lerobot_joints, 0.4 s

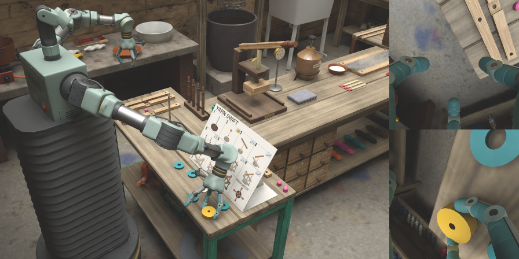R joints 63 63 -100 55 -123 106 155, 303 -620 782, -55 -8 -83, 81 -29 -51, 87, tips 0 -86 146, 8 5 147, -53 28 151. L joints 104 47 -117 72 -103 93 -103, 576 390 992, 0 0 -100, -12 -99 0, 72, tips 0 44 147, 38 -22 146, -38 -22 146. Torso joints 402. Base. Camera -444 -1514 1959, 51 65 -56, 78 -62 -1
{"right_j1.pos": 62.9, "right_j2.pos": 63.2, "right_j3.pos": -99.9, "right_j4.pos": 54.8, "right_j5.pos": -123.4, "right_j6.pos": 106.1, "right_j7.pos": 155.1, "right_grip.pos": 61, "right_thumb_x.pos": 0.0, "right_thumb_y.pos": -85.5, "right_thumb_z.pos": 145.5, "right_index_x.pos": 7.9, "right_index_y.pos": 4.8, "right_index_z.pos": 146.5, "right_middle_x.pos": -53.1, "right_middle_y.pos": 28.1, "right_middle_z.pos": 151.2, "left_j1.pos": 104.4, "left_j2.pos": 46.6, "left_j3.pos": -116.5, "left_j4.pos": 72.0, "left_j5.pos": -103.4, "left_j6.pos": 93.1, "left_j7.pos": -103.0, "left_grip.pos": 50, "left_thumb_x.pos": 0.0, "left_thumb_y.pos": 43.9, "left_thumb_z.pos": 146.5, "left_index_x.pos": 37.9, "left_index_y.pos": -22.0, "left_index_z.pos": 146.1, "left_middle_x.pos": -37.9, "left_middle_y.pos": -22.0, "left_middle_z.pos": 146.1, "t1.pos": 401.6, "forward.pos": 0.0, "left.pos": 0.0, "turn_left.pos": 0.0}

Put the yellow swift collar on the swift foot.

{"right_j1.pos": 74.8, "right_j2.pos": 68.7, "right_j3.pos": -105.1, "right_j4.pos": 65.6, "right_j5.pos": -125.0, "right_j6.pos": 114.0, "right_j7.pos": 145.3, "right_grip.pos": 51, "right_thumb_x.pos": 0.0, "right_thumb_y.pos": -84.9, "right_thumb_z.pos": 146.1, "right_index_x.pos": -7.2, "right_index_y.pos": 7.6, "right_index_z.pos": 140.0, "right_middle_x.pos": -36.8, "right_middle_y.pos": 22.1, "right_middle_z.pos": 151.4, "left_j1.pos": 104.2, "left_j2.pos": 46.6, "left_j3.pos": -116.5, "left_j4.pos": 72.0, "left_j5.pos": -103.5, "left_j6.pos": 92.9, "left_j7.pos": -102.9, "left_grip.pos": 51, "left_thumb_x.pos": 0.0, "left_thumb_y.pos": 44.1, "left_thumb_z.pos": 146.6, "left_index_x.pos": 38.2, "left_index_y.pos": -22.3, "left_index_z.pos": 146.1, "left_middle_x.pos": -38.2, "left_middle_y.pos": -22.3, "left_middle_z.pos": 146.2, "t1.pos": 403.0, "forward.pos": 0.0, "left.pos": 0.0, "turn_left.pos": 0.0}
